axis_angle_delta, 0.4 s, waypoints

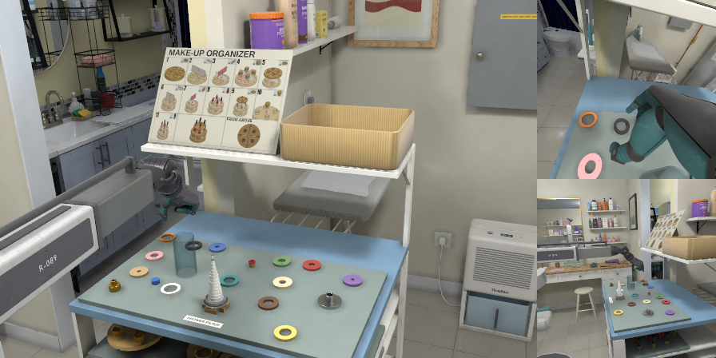R 855 190 145, 8 42 -90, 95 -32 -6, 37, tips 15 9 122, 15 86 122, 6 36 87, -9 31 78, -18 32 70. Base. Camera -277 -718 775, 83 44 -35, 46 -89 -4

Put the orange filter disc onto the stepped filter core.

position: 5.4 7.2 -2.9; rotation: -0.40 -0.90 -0.15 1.4; gripper: 3.7; thumb: 0.0 0.0 0.0; index: 0.0 0.1 0.0; middle: 0.0 0.0 0.0; ring: 0.0 0.0 -0.1; little: 0.0 0.0 0.1
